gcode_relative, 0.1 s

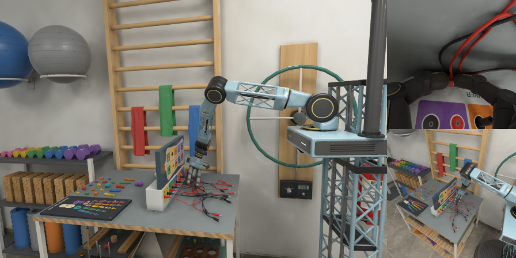R 746 -333 807, 38 21 -90, -28 95 10, 6, tips 0 -16 157, 30 123 158, 0 13 160, -30 125 157. Camera 542 1211 1394, 10 -98 -15, -99 -10 -4

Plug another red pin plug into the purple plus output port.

G91 G1 X0.0 Y0.2 Z2.9 A0.0 B0.0 C0.0 S0.0
M100 (thumb) 0.0 1.2 0.2
M100 (index) 0.0 -2.2 1.4
M100 (ring) 0.0 -1.0 0.9
